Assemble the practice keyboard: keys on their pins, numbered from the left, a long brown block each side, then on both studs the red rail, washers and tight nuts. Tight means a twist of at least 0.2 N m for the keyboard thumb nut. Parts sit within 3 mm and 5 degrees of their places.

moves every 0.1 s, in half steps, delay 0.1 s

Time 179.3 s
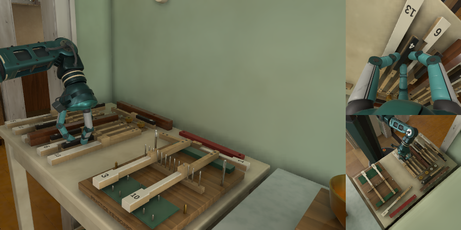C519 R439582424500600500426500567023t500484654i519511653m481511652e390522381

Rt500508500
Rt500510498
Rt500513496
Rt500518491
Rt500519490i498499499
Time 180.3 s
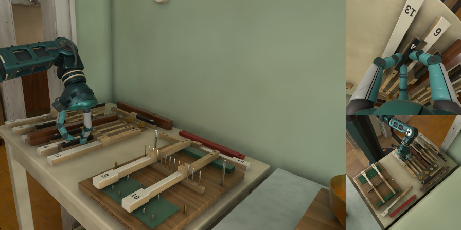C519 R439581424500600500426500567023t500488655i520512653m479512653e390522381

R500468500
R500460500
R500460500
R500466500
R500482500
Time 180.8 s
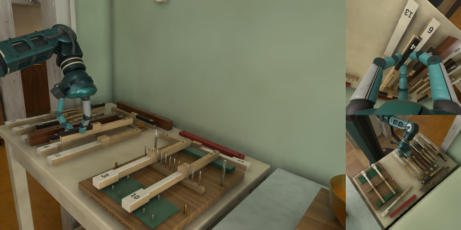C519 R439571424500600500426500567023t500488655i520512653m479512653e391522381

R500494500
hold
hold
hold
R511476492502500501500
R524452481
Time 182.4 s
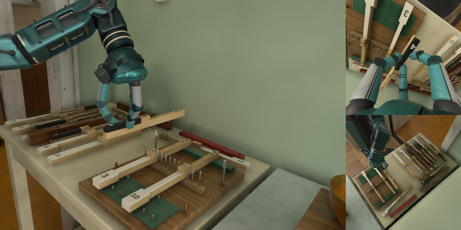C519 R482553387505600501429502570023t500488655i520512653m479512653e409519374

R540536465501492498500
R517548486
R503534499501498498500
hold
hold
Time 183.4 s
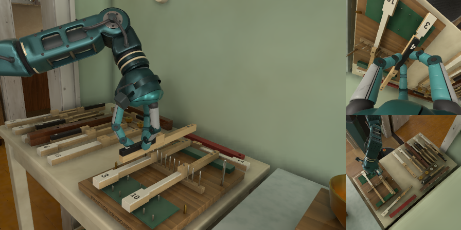C519 R487562382505600502426502568023t500488655i520512653m479512653e410519372

R498508499
R500508500
R500508500
R500506500
R501506498
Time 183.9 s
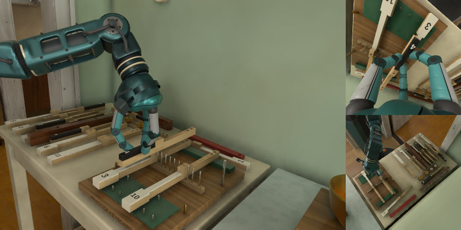C519 R487564382505600502426502568023t500488655i520512653m479512653e410519371

R501504498
R500504500
R500506500
R500506500
R499508502
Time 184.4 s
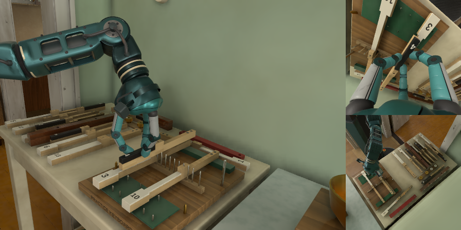C519 R487566382505600502426502568023t500488655i520512653m479512653e409519371

R499510502
R499514502
R500518500
R500518500500500500500
R500516500
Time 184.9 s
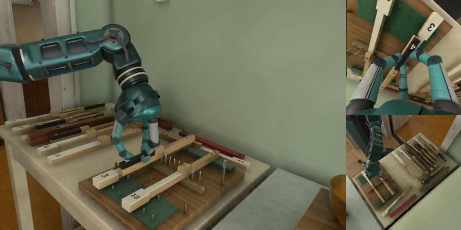C519 R487570382505600502426502568023t500488655i520512653m479512653e409519371

R500510500
R500502500500500500500
hold
hold
Rt500500498i506504500m494504500
Rt500494499i505503499m495503499
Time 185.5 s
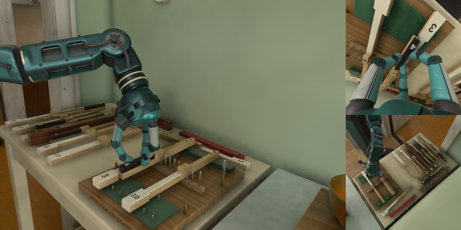C519 R487572382505600502426502568024t500488655i521512653m478512653e409519371

hold
Rt500494499i505503499m495503499
Rt500494499i503502500m498501500
Rt500498499i501501500
Rt500501500i499500501
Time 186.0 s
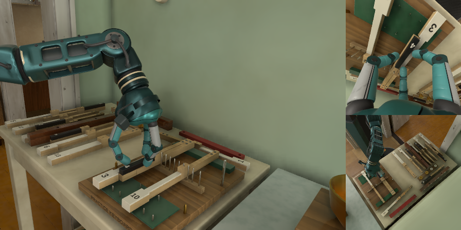C519 R487572382505600502426502568040t500479653i528516652m472516653e409519371

hold
Rt500502500
hold
hold
R499472502499502502500t500497500i495497500m505497500
R495444509497504501500
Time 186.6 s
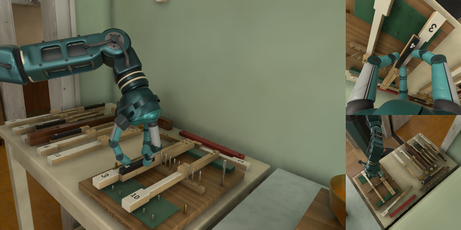C519 R487569382505600502427502568036t500481653i526515653m473515653e409519372

R480440539496508503500
R462454573497514505500i495497500m505497500
R450474598498512508500t500501499i498499499m502499499
R443492610498508508500t500500499i497498500m503498500
R441504614498502508500
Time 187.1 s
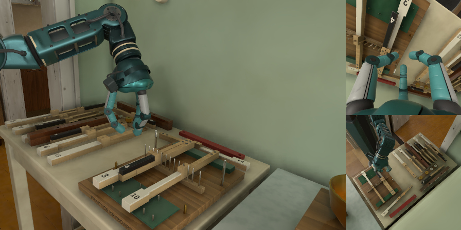C519 R477559402501600499433501574028t500479652i520512652m479512652e410517381

R442508612499498506500t500499500
R439510610500496504500
R440512608500494504500
R440516608501492503500
R442520605502492501500
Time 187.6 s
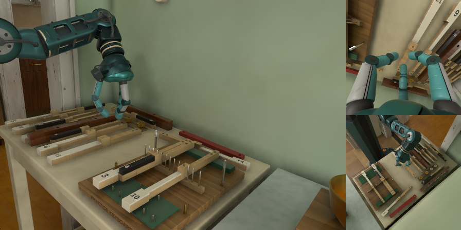C519 R460562432497600498430500571027t500479652i519511653m481511653e407512396

R448528594503492499500
R455536578504492497500
R470546550504494497500
R484548525
R494530510503500499500
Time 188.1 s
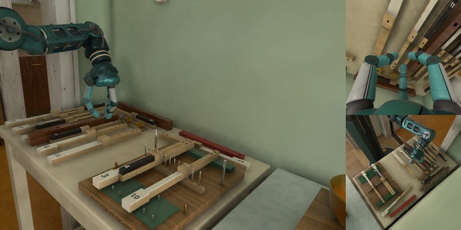C519 R450573450499600499426500567027t500479652i519511653m481511653e404508406

hold
R500502500
hold
hold
hold
R503516499
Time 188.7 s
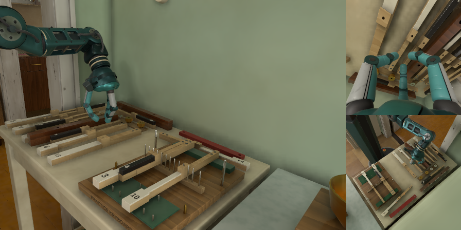C519 R450574450499600500426500567027t500479652i519511653m481511653e404508406

R504532497501498498500
R503538499
R501538498
R503528499
R503518499
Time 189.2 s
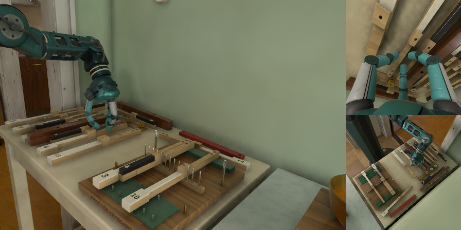C519 R450583450500600500426500567027t500479652i519511653m481511653e405506407

R503510499
hold
hold
hold
Rt500506501
hold
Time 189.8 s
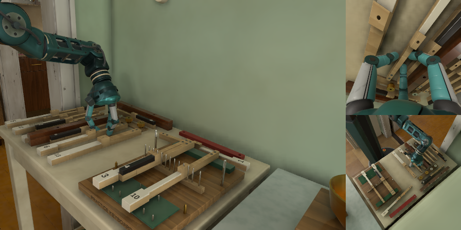C519 R451585450500600500426500567027t500479652i519511653m481511653e405506408

hold
Rt500507500
hold
Rt500507500
Rt500508499
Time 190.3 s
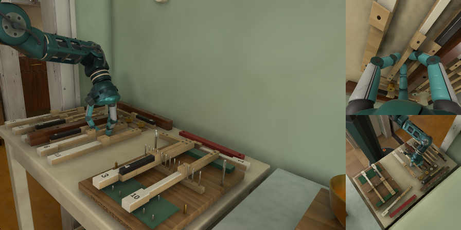C519 R451585450500600500426500567022t500485654i519511653m481511653e405506408

Rt500510497
Rt500514494
Rt500517491m501499499
hold
hold
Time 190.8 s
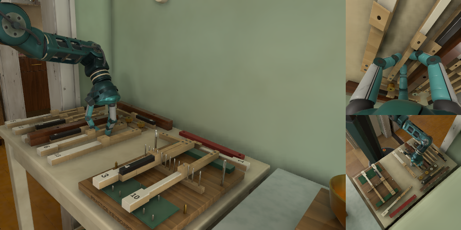C519 R451585450500600500426500567022t500488655i520511653m480512653e405506408

R500490500t500509494
R500480500
R500468500
R500460500
R498460499
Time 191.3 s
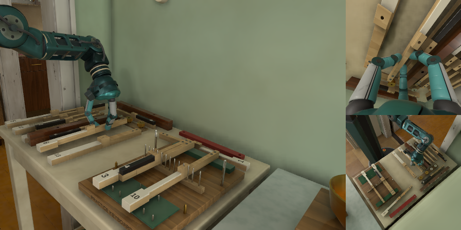C519 R451578450500600500426500567022t500487653i520511653m480512652e404508406

R498466499
R500480500
R502492501
hold
R500500500
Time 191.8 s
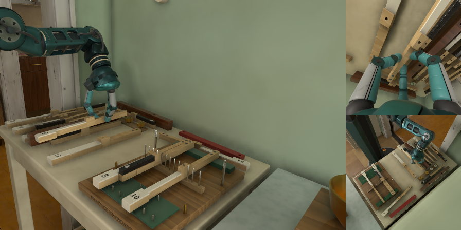C519 R451574450500600500426500567022t500487653i520511653m480512652e404508405

hold
hold
R510474494498502503500
R523450483494504506500
R548444463496508507500
R569452442496512507500
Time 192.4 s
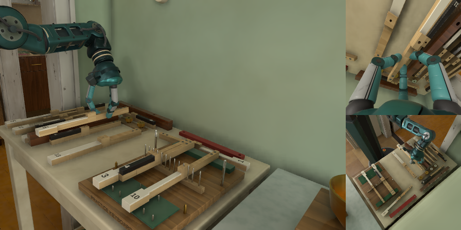C519 R454567447497600498427500568022t500487653i520511653m480512652e408507404

R584460427497512505500
R590468420500510504500
R594476417501508503500
R594478417500506500500
R592478416501502498500
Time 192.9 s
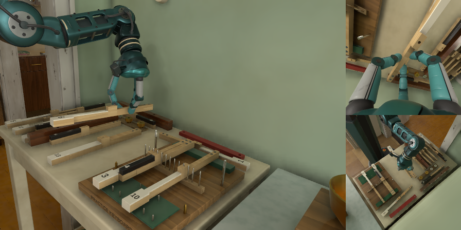C519 R478558426493600498434496575022t500487653i520511653m480512652e422504397

R592482416504500497500
R592486416505496496500
R589492417504492493500
R578506425504488493500
R563522439506486494500
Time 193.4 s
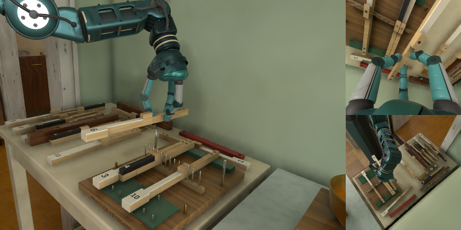C519 R501554406495600501432496573022t500487653i520511653m480512652e433499388

R538540464506488494500
R515550485
R504536497501498498500
hold
hold
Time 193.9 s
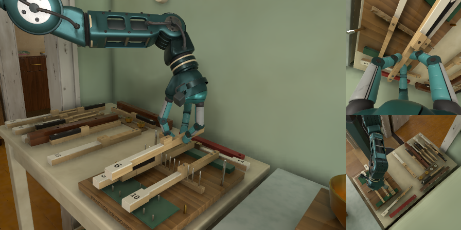C519 R511563397497600505426495567022t500487653i520511653m480512652e438497383

R497500501
hold
hold
hold
R499504502
R500510500500498500500
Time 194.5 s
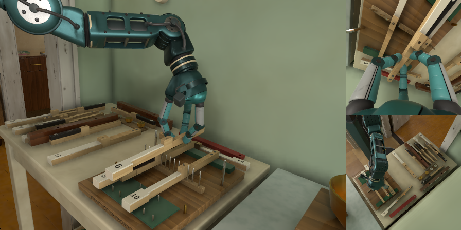C519 R510564397498600505426495567022t500487653i520511653m480512652e437497383

R498510499
R498510499
R499514502
R499516502
R500518500
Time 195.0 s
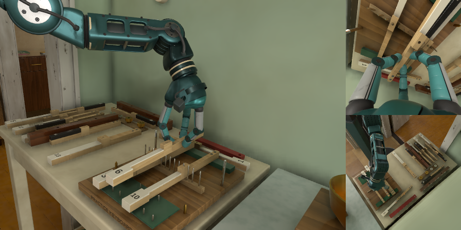C519 R510567397498600505426495567022t500487653i520511653m480512652e438497383

R500520500
R500520500
R500516500
hold
hold
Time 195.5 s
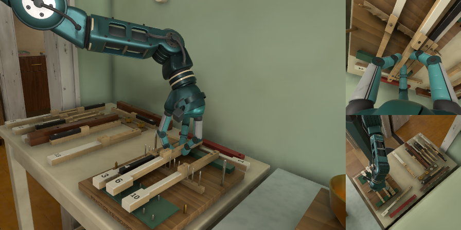C519 R510572397498600505426495567022t500487653i520511653m480512652e439495384

hold
hold
R500500500502500501500t500495499i505503500m495503500
Ri504502499m496502499
R500500500t500495499i504502499m496502499
Rt500494500i504503500m496503500
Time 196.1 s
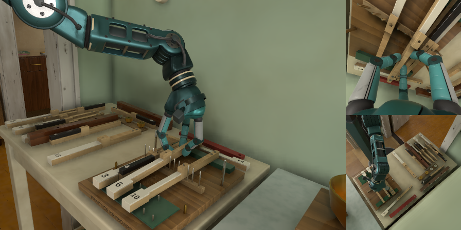C519 R510572397497600505426494567030t500483652i523513653m477513652e439495384

Rt500497500i503501500m498501500
Rt500500501i501501500m499501501
Rt500502500
Rt500502500
hold
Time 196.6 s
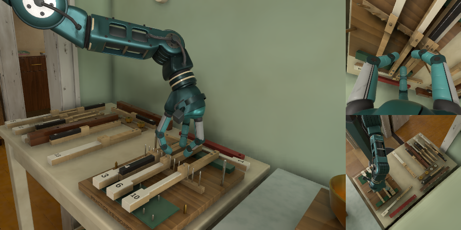C519 R510572397497600505426494567035t500481653i526515652m474515652e439495384

Rt500501500
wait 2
R500472500t500488500
R495446504498502499500
R471440523495512502500
R445446545490520506500
R427464562491520509500
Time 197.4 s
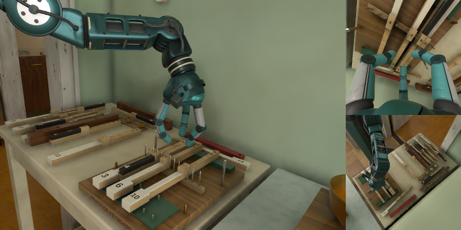C519 R506562400497600503430496571042t500471653i526515652m474515653e434499386

R412482572492516507500
R406494576493512505500
R405500577494508506500
R406504576495504504500
R404506575496500503500
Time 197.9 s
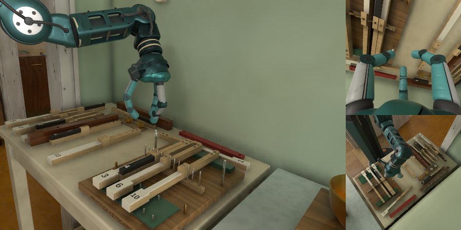C519 R482558420493600497439498579043t500470653i526515652m474515653e422504396

R401510576496498503500
R404510575497496501500
R405512573500492500500
R406514571500490500500
R407516569501488498500
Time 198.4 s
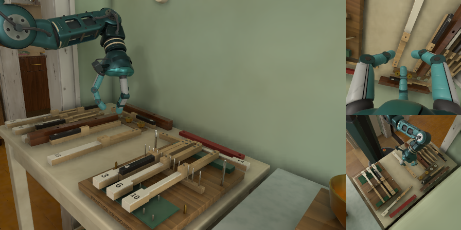C519 R458560438494600494436500577043t500470653i526515652m474515653e410507403

R409522566505488496500
R419532556506490494500
R435538544507490495500
R457544529507494495500
R478546515506496497500
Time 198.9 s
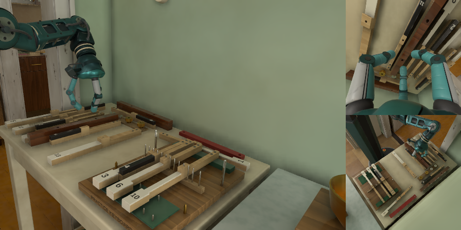C519 R435569455499600498428501570043t500470653i526515652m474515653e396509408

R493532505
hold
hold
R500498500
hold
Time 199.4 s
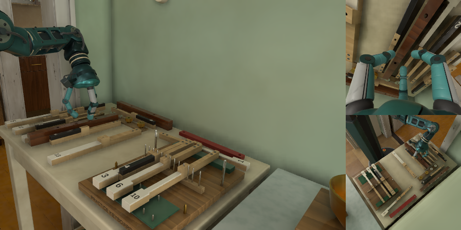C519 R433574456500600500427500569043t500470653i526515652m474515653e396510407

hold
R500500500
hold
R500502500
R502516501500502500500
R504530500
R505530498
R505522498
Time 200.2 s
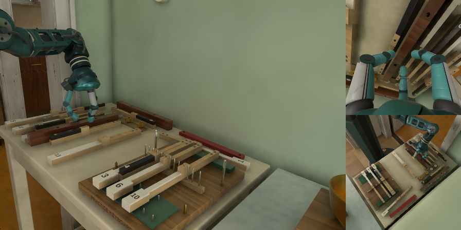C519 R433578456500600500428500569043t500470653i526515652m474515653e396509408

R503512499
hold
hold
Rt500508501
Rt500506502
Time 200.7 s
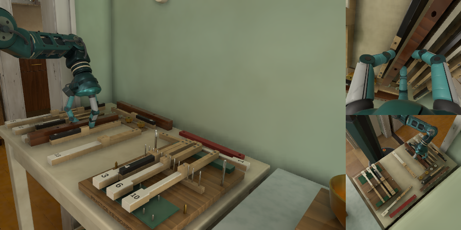C519 R434581456500600500428500569042t500471653i526515652m474515653e397508409

Rt500506502
Rt500508500
Rt500510498
Rt500511498
Rt500512497
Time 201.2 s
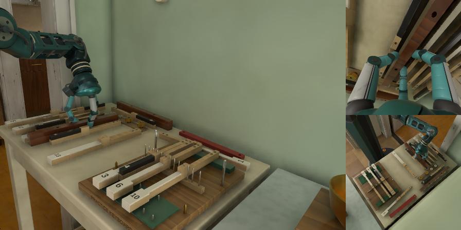C519 R434581456500600500428500569036t500480655i526515652m474515653e397508408

Rt500513496
R500500500t500516494
Rt500518492
Rt500519491i498499500m502499500
Rt500519490m503499499
R500498500
R500490500
R500480500
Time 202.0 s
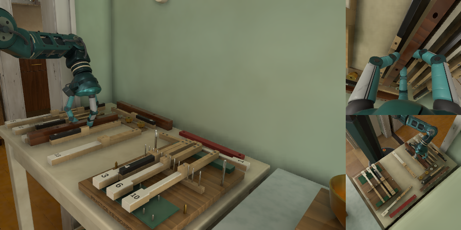C519 R434580456500600500428500569036t500483654i527516653m473515653e397509408

R500468500
R500458500
R500458500
R500466500
R500482500
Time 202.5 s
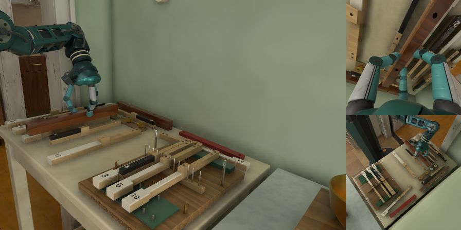C519 R434570456500600500428500569036t500483654i527516653m473516653e396510407

R500494500
hold
hold
R511478488498500503500
R526460473497502505500
R549464452498504503500
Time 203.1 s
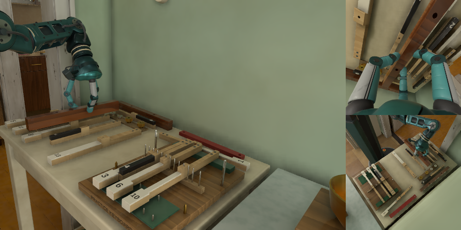C519 R437565453499600499428500570036t500483654i527516653m473516653e398510406

R568478430498504503500
R580492417496506503500
R585498412497506501500
R583502411
R581508412
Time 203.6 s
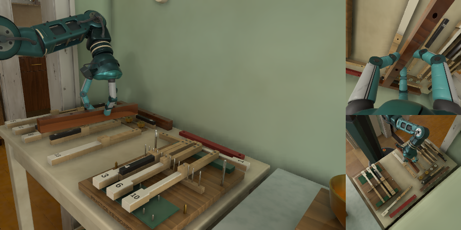C519 R458563431496600498431499573036t500483654i527516653m473516653e406513395

R574514420501498498500
R560522433501496498500
R541534454501494498500
R522540476503492499500
R508526490
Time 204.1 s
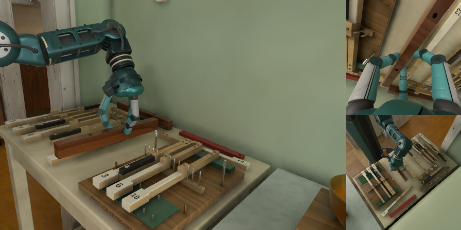C519 R472571416496600500428498570036t500483654i527516653m473516653e410515387

hold
hold
hold
R500512500
R500526500
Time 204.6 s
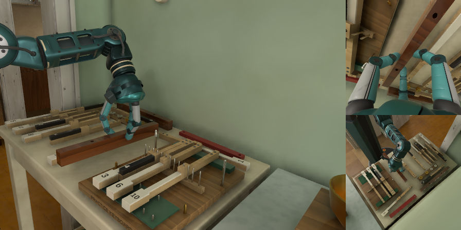C519 R472573416497600500428498569036t500483654i527516653m473516653e410515387

R500530500
R500530500
R500526500
R500518500
R500508500
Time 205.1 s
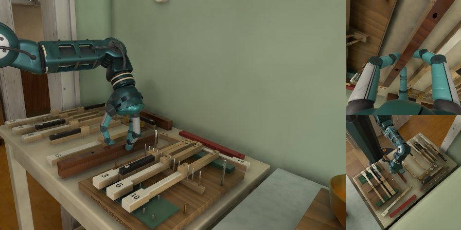C519 R473580416497600500428498569036t500483654i527516653m473516653e410515387

R500502500
hold
hold
Rt500494498i507504500m493504500
Rm494504500
Rm494503499
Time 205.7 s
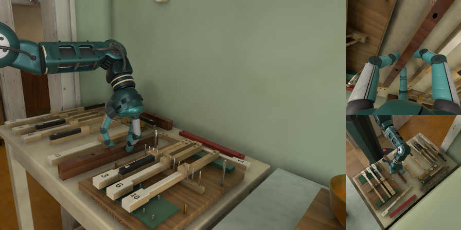C519 R473581416497600500428498569045t500479653i531518653m469518653e410515387

R499500502t500492500i505503500m494503500
Rt500496501i501501500m498501500
Rt500499500i500500499
Rt500503500m501499500
hold
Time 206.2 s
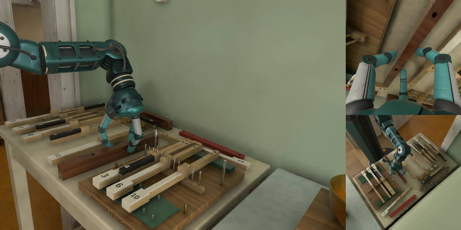C519 R472581416497600500428498569053t500475653i534520653m466520652e410514387

hold
hold
R500490500
R500478500
R498472499
R498472499
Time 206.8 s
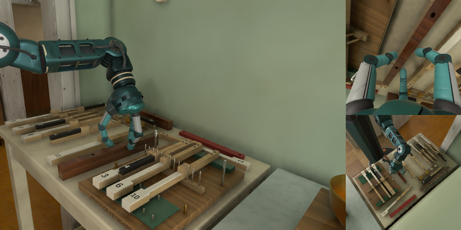C519 R473578416497600500428498569051t500476653i534520652m466520652e410515387

R500472500
R500474500
R500484500
hold
hold
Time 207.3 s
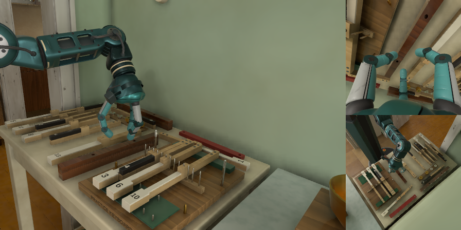C519 R472572416497600500428498569051t500476653i534520652m466520652e410515387

R485498519t500501500i498499500m502499500
R468496542497502501500i493496500m507496500
R456492558i490494500m510494500
R448492569497502501500i490494500m510494500
R439490581t500501500i499499500m501499500
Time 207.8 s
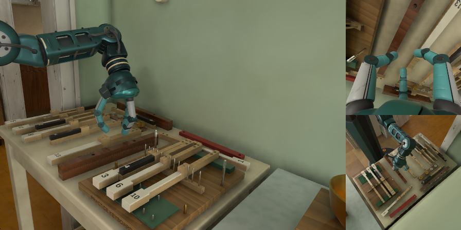C519 R465570425497600498429499570040t500477653i527516652m473516653e408513393

R432488586t500505498i496497498m505497498
R432488586t500499500i498499500m502499500
R432488586500498500500i496498500m504498500
R433488584t500497501
R433488580501496498500t500502499i498499499m502499499
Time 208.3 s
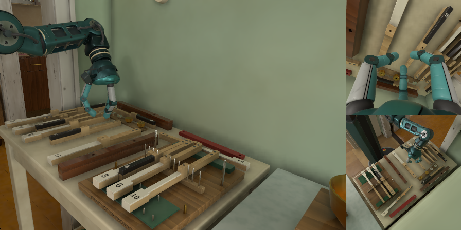C519 R447567449498600497428500570032t500477652i522513652m478513652e402508407

R440488572502496497500t500507498i493496497m508496497
R447490562504496497500t500501500i499500500m501499500
R456492551503496499500t500503499i495497499m505497499
R466492541503496499500t500495501i502501502m497502502
R482494524503498499500
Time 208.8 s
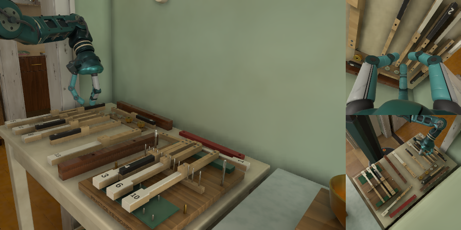C519 R432565466500600499426501567023t500481651i518510651m483510651e397502417

hold
R500500500
hold
hold
R500510500e500510500
